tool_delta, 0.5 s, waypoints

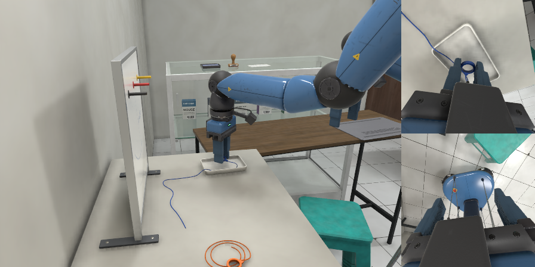R 435 295 859, 0 100 0, 80 0 60, 94. L 54 389 810, 0 100 0, 55 0 83, 27. Base. Camera 426, -1 36 93, 100 3 0

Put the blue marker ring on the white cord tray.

R500500500 L500501520499501500474
